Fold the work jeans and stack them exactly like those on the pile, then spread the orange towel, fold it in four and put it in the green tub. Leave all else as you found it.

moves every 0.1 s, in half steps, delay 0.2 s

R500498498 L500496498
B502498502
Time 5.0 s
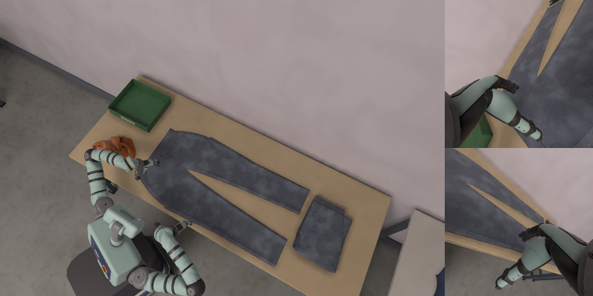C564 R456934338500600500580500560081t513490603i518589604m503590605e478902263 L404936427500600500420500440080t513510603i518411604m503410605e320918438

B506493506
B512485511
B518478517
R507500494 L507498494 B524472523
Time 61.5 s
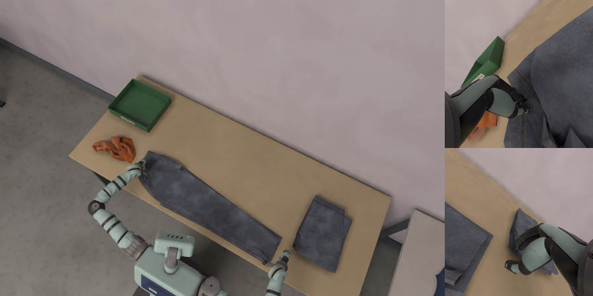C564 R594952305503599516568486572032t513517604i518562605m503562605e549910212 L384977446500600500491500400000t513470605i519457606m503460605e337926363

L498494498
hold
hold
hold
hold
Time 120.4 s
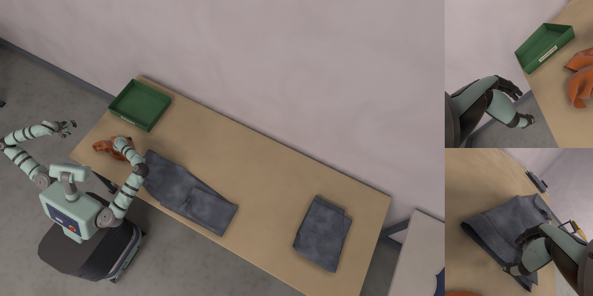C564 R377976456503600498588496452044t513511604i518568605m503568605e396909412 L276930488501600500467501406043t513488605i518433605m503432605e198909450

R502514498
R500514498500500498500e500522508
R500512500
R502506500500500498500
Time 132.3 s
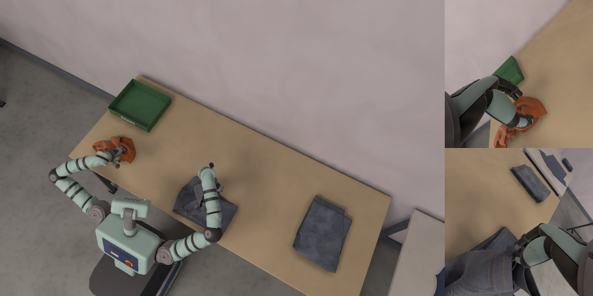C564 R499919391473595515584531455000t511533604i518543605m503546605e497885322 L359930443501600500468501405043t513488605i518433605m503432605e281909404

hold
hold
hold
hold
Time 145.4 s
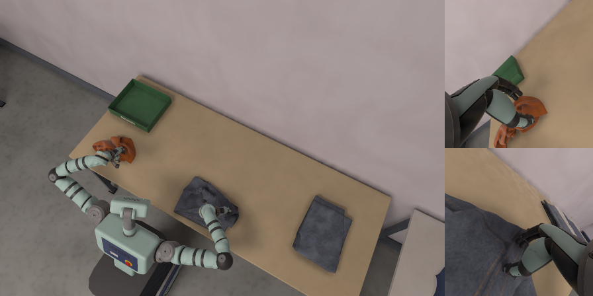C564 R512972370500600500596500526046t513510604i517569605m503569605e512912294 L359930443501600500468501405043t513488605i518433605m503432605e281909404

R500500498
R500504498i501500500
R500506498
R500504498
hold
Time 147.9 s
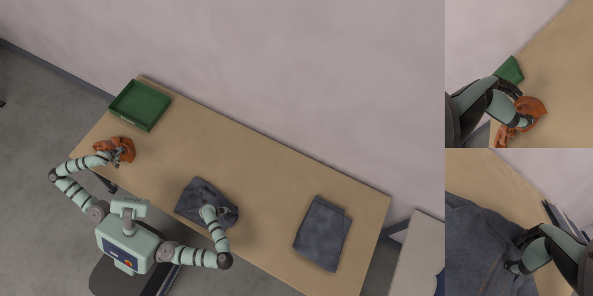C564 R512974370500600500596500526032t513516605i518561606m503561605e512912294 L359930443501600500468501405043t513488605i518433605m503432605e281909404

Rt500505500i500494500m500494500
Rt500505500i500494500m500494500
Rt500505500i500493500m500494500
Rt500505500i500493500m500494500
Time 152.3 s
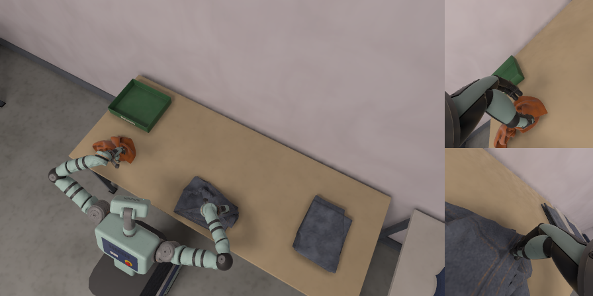C564 R514967372500600500595500530000t511542604i518539605m503538605e512911293 L359930443501600500468501405043t513488605i518433605m503432605e281909404

R521472512502490498500t501495501i500502501m500504500
R520476510502490498500
R516482509500494500500
R511488506500496500500t501499500i499498499
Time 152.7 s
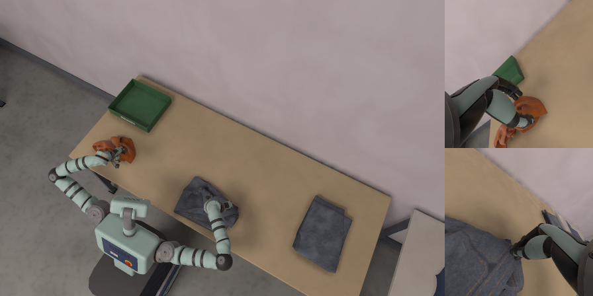C564 R519960376500600500593500537000t511540604i519542605m503539605e511911293 L359930443501600500468501405043t513488605i518433605m503432605e281909404

R507492503t501501499i499497499m500501500
Rt501500499
Rt501499500i500498500m500501501
Ri500497499
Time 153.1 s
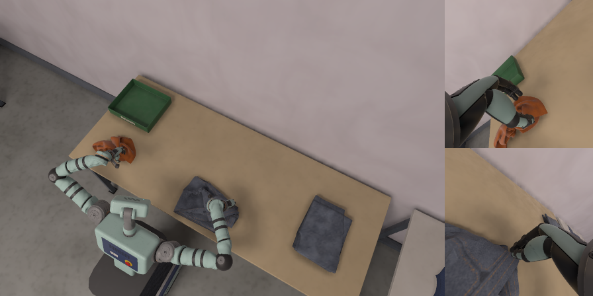C564 R521958377500600500592500539000t512539603i518543606m503540604e511911293 L359930443501600500468501405043t513488605i518433605m503432605e281909404

hold
Rt500498500i500499500m499502501
Ri500501500
hold
Rt500501499i500499499
R495496497t500498500i501500500m499503501
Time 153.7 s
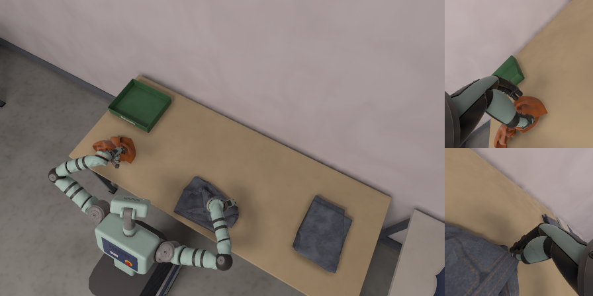C564 R521958377500600500592500539000t512538603i519543606m503540605e511911293 L359930443501600500468501405043t513488605i518433605m503432605e281909404

R493498493500502500500t499487502i501510502m498513502
R488500490500504500500t499473502i501522502m499526502
R483500485500504500500t500471501i501527501m499526501
R480502484500506500500i499518499m501515499
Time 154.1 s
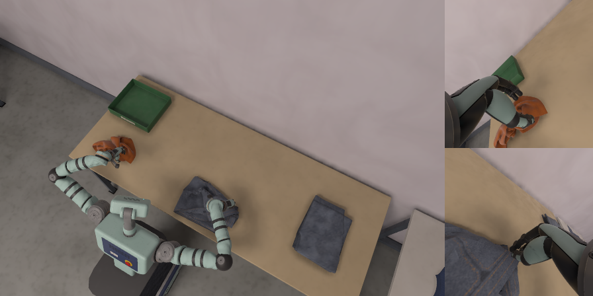C564 R520959376500600500592500538004t511532604i520549607m501548607e511911293 L359930443501600500468501405043t513488605i518433605m503432605e281909404

R478506482500508500500t501490499i498509498m502508498
R478510482500508500500
R480510484500508502500t501499500
R483512487500508502500i499500500
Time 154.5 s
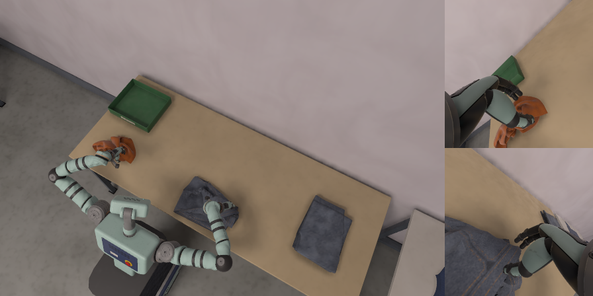C564 R516960373501600500594500534049t511508604i519570606m502569606e511911291 L359930443501600500468501405043t513488605i518433605m503432605e281909404

R488514490500506500500t501501501i499499500m501500500
R491514494500506500500
R493516495
R495520495
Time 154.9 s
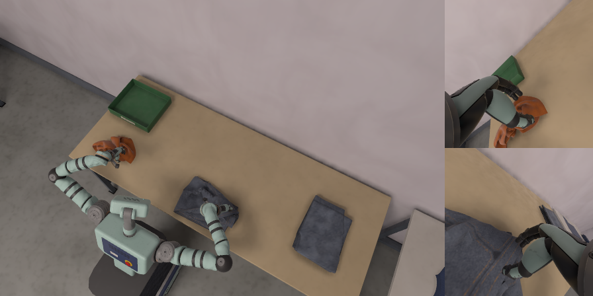C564 R513964371500600500596500529051t512508605i518571606m503571605e511911292 L359930443501600500468501405043t513488605i518433605m503432605e281909404

R495524495
R495524497500502500500
R495522497
R495518497
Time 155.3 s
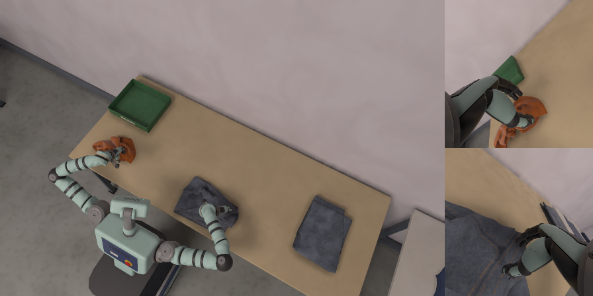C564 R512969370500600500596500527050t513508605i518570606m504571605e512912293 L359930443501600500468501405043t513488605i518433605m503432605e281909404

R498514498
R500508498
R500502498t500501500m500499500
Rt500505499i500497499m500497499
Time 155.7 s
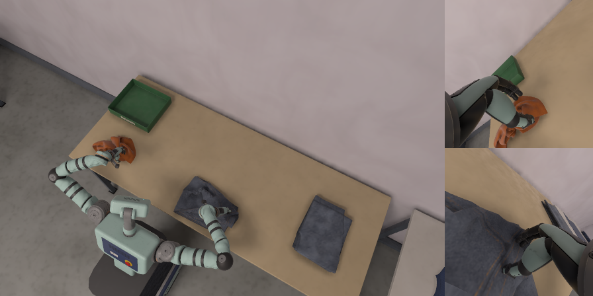C564 R511973370500600500596500527050t513508605i518570606m504571605e512913294 L359930443501600500468501405043t513488605i518433605m503432605e281909404

Rt501509499i500494499m500496499
Rm500496499
Rt500504500m500496500
hold
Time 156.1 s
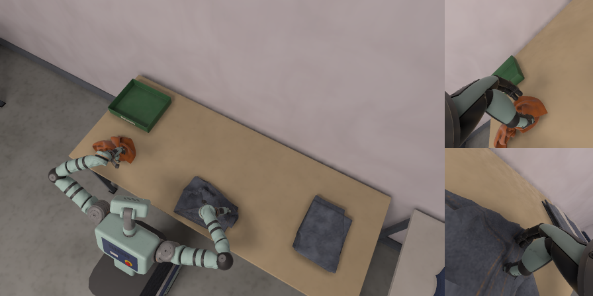C564 R511974370500600500596500527041t513514604i518567605m504568605e512913294 L359930443501600500468501405043t513488605i518433605m503432605e281909404

Ri500498500m500497500
R500500498t500499500
hold
Rm500499501
hold
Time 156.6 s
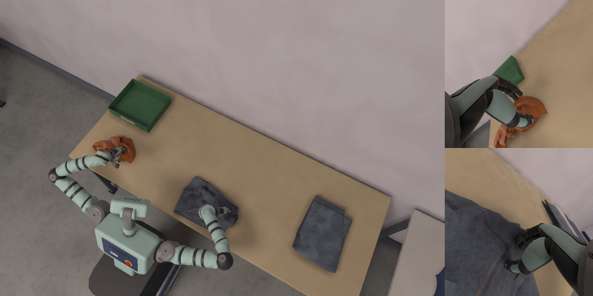C564 R511974370500600500596500527036t513516604i518565605m504564604e512913294 L359930443501600500468501405043t513488605i518433605m503432605e281909404

hold
R498498498
R498500498
hold
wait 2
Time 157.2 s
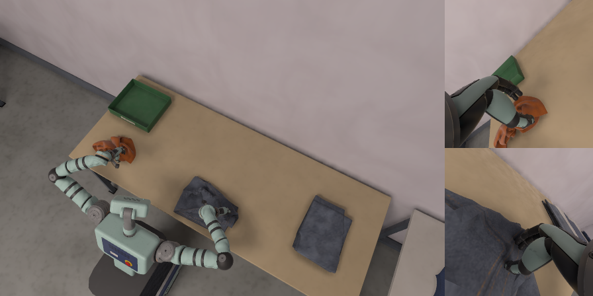C564 R511974370500600500596500527036t513515604i518565605m504563605e512913294 L359930443501600500468501405043t513488605i518433605m503432605e281909404

R500500498
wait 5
Rt500507499i500494500m500497499
Rt501518496i500487498m500493498
R498500498t502528491i499481495m500490497
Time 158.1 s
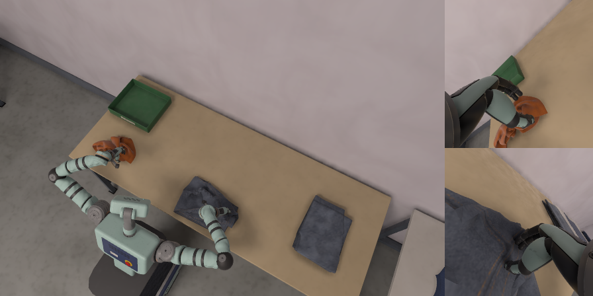C564 R511975370500600500596500527034t513516604i518564605m504562605e512913294 L359930443501600500468501405043t513488605i518433605m503432605e281909404

Rt502526490i499481494m500490497
Rt502518493i500487496m500491498
Ri500490498m500493499
R500500498t502513495i500488497m500494500
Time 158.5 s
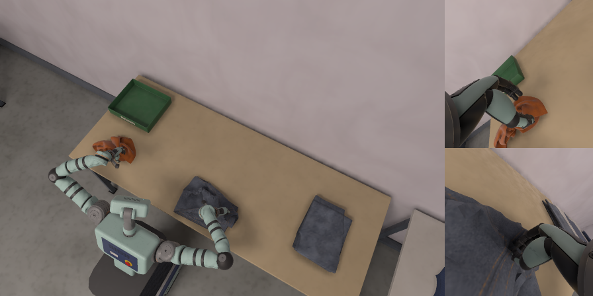C564 R511975370500600500596500527001t514537599i517550602m504551602e512913294 L359930443501600500468501405043t513488605i518433605m503432605e281909404

Rt502514493i499486495m500494499
Rt502516492i499485494m500494498
Rt502517492i499484494m500494498
R500500500
Rt502518491i500483493m501494498
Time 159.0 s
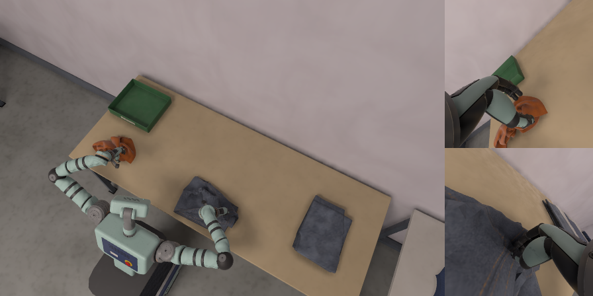C564 R511975370500600500596500527000t514537600i517549604m503546603e513913294 L359930443501600500468501405043t513488605i518433605m503432605e281909404

Rt503519490i500482492m501493497
hold
Rm500493497
R500500498t502519490i494487494
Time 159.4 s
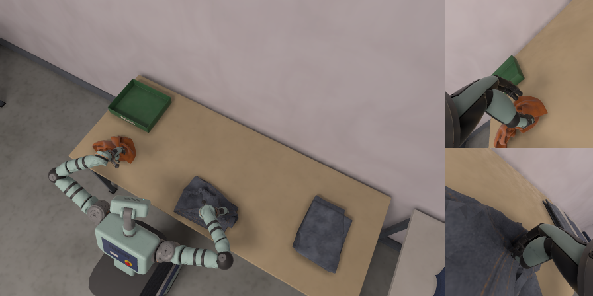C564 R511975370500600500596500527000t514538601i521547604m504546603e513913294 L359930443501600500468501405043t513488605i518433605m503432605e281909404

hold
Rt503519490i496486493m500493497
Ri501483492
R500500498
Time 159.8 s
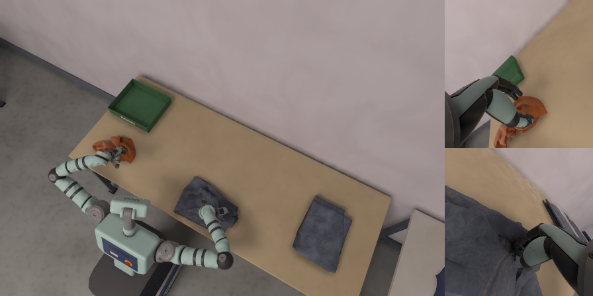C564 R511976370500600500596500527000t511539601i515547604m503545603e513913294 L359930443501600500468501405043t513488605i518433605m503432605e281909404

Rt504519490
R500500498
R500500498
Rt504520490
R500500498i499482492
Rm501492496
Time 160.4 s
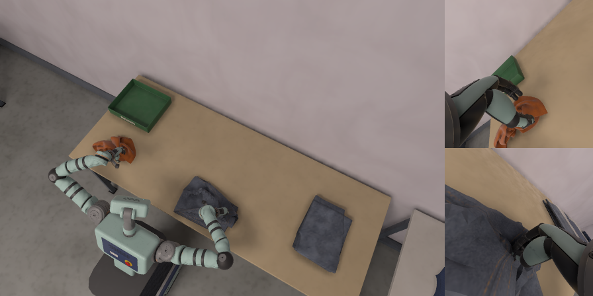C564 R511976370500600500596500527000t513539601i517547605m503545604e513913294 L359930443501600500468501405043t513488605i518433605m503432605e281909404

R500500498m501491496
Rt504520489i499481491
R500502498
Rt504521488m500491495
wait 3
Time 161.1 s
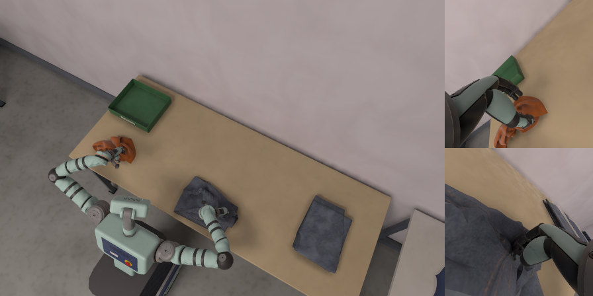C564 R511976370500600500596500527000t513539602i518547605m503545604e513913294 L359930443501600500468501405043t513488605i518433605m503432605e281909404

hold
hold
hold
R500502498
hold
R500500498
hold
hold
R500502498
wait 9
R502490500
R502478502
R505472503
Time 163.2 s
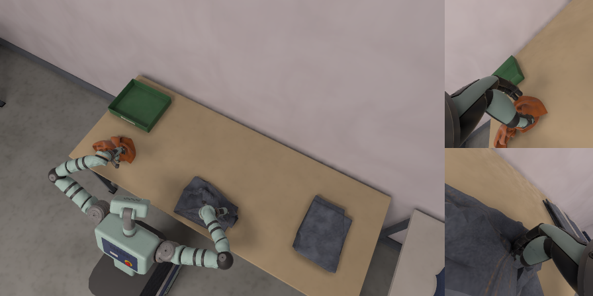C564 R511976370500600500596500527000t513539602i518547605m502545604e513913294 L359930443501600500468501405043t513488605i518433605m503432605e281909404

R505470503500498500500m502491496
R505470503
R505472503
R502482502
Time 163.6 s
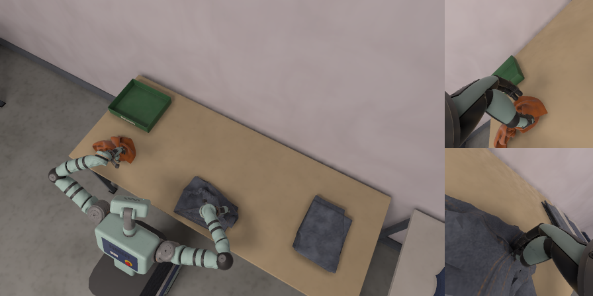C564 R512971371500600500596500527000t513539602i518547605m504544604e512912293 L359930443501600500468501405043t513488605i518433605m503432605e281909404

hold
hold
R502492500500498500500
R507484503500496500500
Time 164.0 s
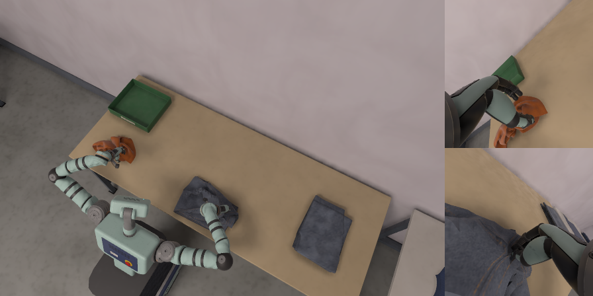C564 R513968372500600500596500527000t513539602i518546605m505544605e512912293 L359930443501600500468501405043t513488605i518433605m503432605e281909404

R511476506500494500500
R516470509500494498500
R520468510500492498500
R525470513500490500500
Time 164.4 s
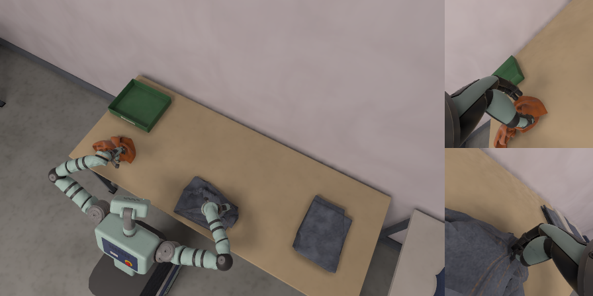C564 R516964373500600500595500531000t513539602i518546605m505544605e512912293 L359930443501600500468501405043t513488605i518433605m503432605e281909404

R526474515500490500500
R526482517500490500500
R528490517500490502500
R530496518500488502500
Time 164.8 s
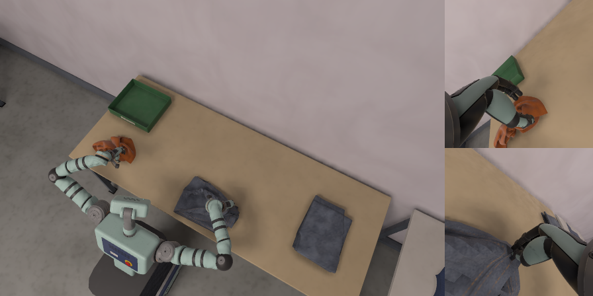C564 R521959377500600499592501538000t513539602i518546605m505544605e512911293 L359930443501600500468501405043t513488605i518433605m503432605e281909404

R533500520498488502500
R533504520499488504500i498481490
R533506520499488504500
R533508522497488505500
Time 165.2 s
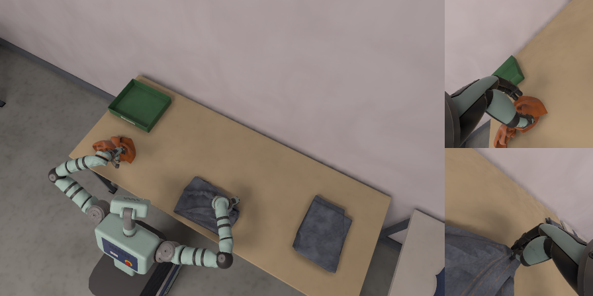C564 R529959382497600498588504547000t513539601i518546605m505544605e512911296 L359930443501600500468501405043t513488605i518433605m503432605e281909404

R533508522497490505500
R531510520499490504500i498482491
R528512519499492504500
R526516517497494505500e502500530
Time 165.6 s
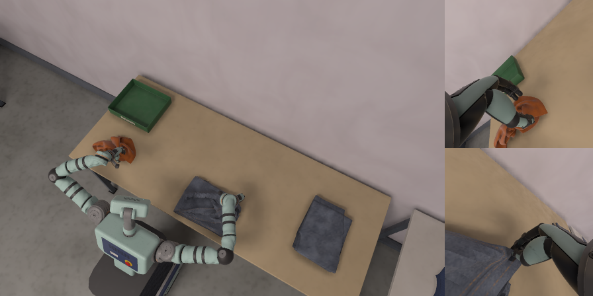C564 R536962387493600495584509554000t513540601i518546605m505545605e513912301 L359930443501600500468501405043t513488605i518433605m503432605e281909404

R524520518497494505500e501498535
R524522516497496505500e503506534
R521522514497496505500
R517522511499496504500
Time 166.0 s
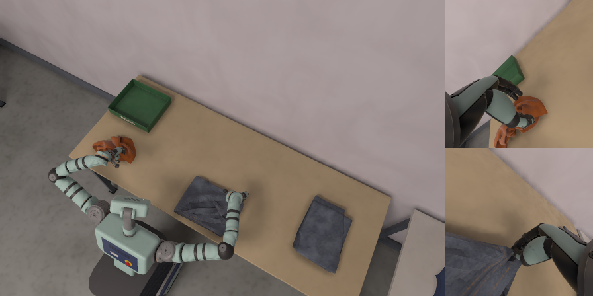C564 R542967391489599491581514557000t513540601i518546605m505545605e514913308 L359930443501600500468501405043t513488605i518433605m503432605e281909404

R512516508
R507510505498498500500
Rm499490495
R500500498500500500500
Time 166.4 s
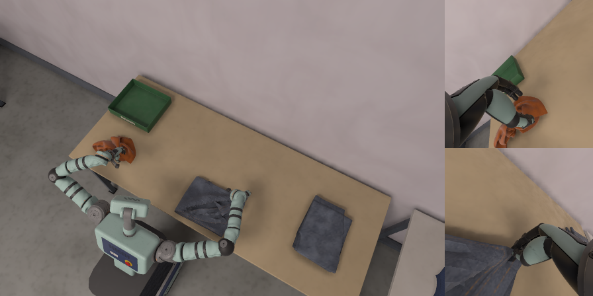C564 R544971393486598489579517558000t513540601i518546605m505545605e514914311 L359930443501600500468501405043t513488605i518433605m503432605e281909404

R500498498
Rt504521489i499481490
Rm503491495
Ri499480490
R500498498t504519490i499482491m503492496
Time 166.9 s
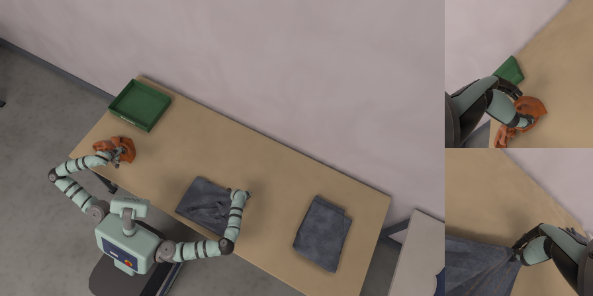C564 R544972393486598489579518558000t512540601i517546605m501544605e514914312 L359930443501600500468501405043t513488605i518433605m503432605e281909404

R502504500500500502500t502505497i500493496m501501498
R504508499t500486502i500508500m501511500
R504510499498502502500t500476503i500515500m500515500
R502510502498502502500t499475503i499516501m500514500
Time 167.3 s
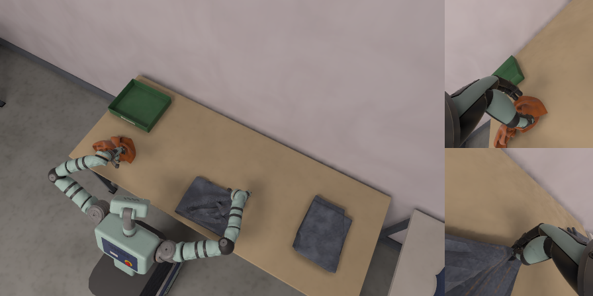C564 R545973393485598489579518558000t514539602i518547605m503548605e514915312 L359930443501600500468501405043t513488605i518433605m503432605e281909404

R502510502498500502500t499485501i500510500m500510500
R502506500t500495500m500505500
R500502498500500502500t500499500
R498498498
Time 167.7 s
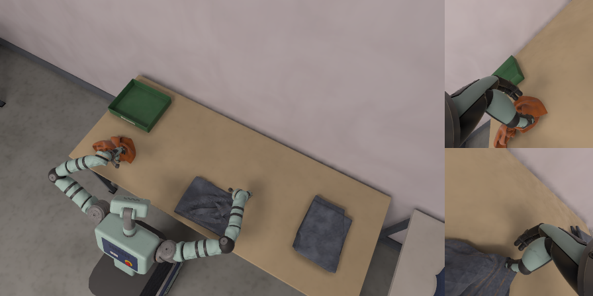C564 R546976394484598488579521558034t513516604i518562605m503562605e514916314 L359930443501600500468501405043t513488605i518433605m503432605e281909404

hold
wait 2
R500486498
R500474498502500498500
R500462498501500496500
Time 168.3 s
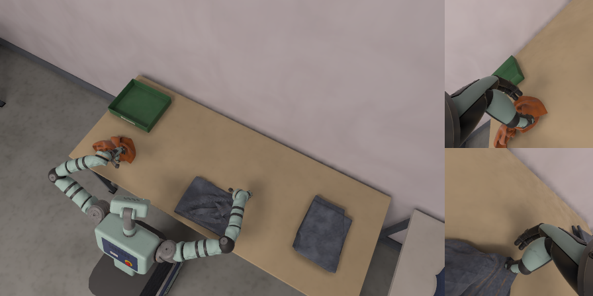C564 R546976394483598488579521558035t513516605i518563605m503563605e514916314 L359930443501600500468501405043t513488605i518433605m503432605e281909404

R501454496501500496500
R503450493503500495500
R502452489
R503456483502502498500
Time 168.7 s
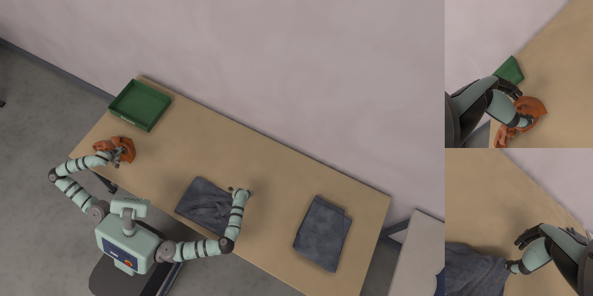C564 R546968394486598489580518558035t513516605i518563605m503563605e514913312 L359930443501600500468501405043t513488605i518433605m503432605e281909404

R503460477503504495500
R504464469503504495500
R504464460502504498500
R504466450502504498500
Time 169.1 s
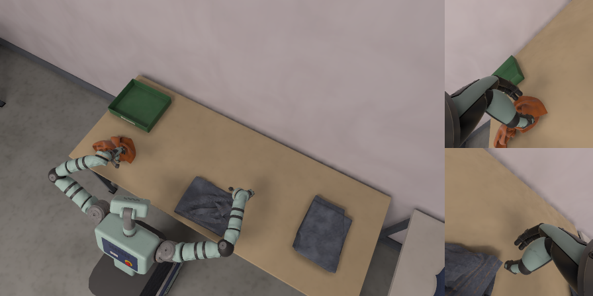C564 R547959390488599492581514557035t513516605i518563605m503563605e513911306 L359930443501600500468501405043t513488605i518433605m503432605e281909404

R502470442502504498500
R505474434501504496500
R504478430501504496500
R504484432502504498500
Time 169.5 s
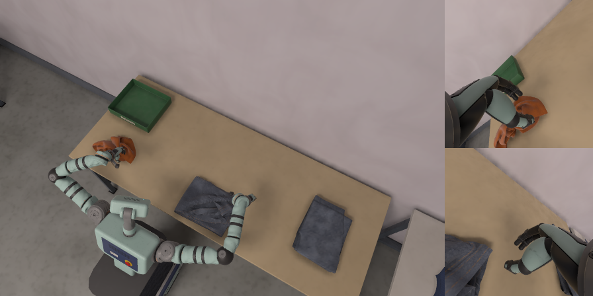C564 R549952379491599494583511554035t513516605i518563605m503563605e512911294 L359930443501600500468501405043t513488605i518433605m503432605e281909404

R504488438
R502492451500502500500
R501496465
R500496482
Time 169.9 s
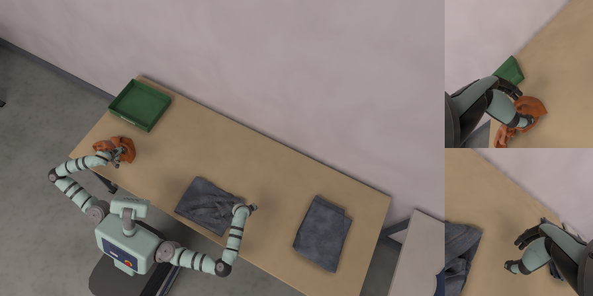C564 R550950364492600495585509552035t513516605i518563605m503563605e509913282 L359930443501600500468501405043t513488605i518433605m503432605e281909404

hold
R500496498
hold
hold
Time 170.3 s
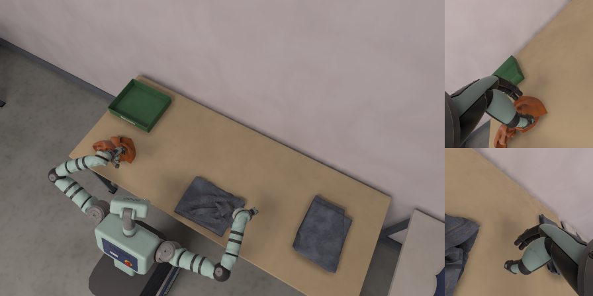C564 R550949361492600495585509552035t513516605i518563605m503563605e509914281 L359930443501600500468501405043t513488605i518433605m503432605e281909404

Rt513505500i500509500m500504501
Rt534523494i502527497m500518503
Rt543540481i503545486m500540499
Rt530553467i504542481m500551487
Rt501553462i503529481m501540483
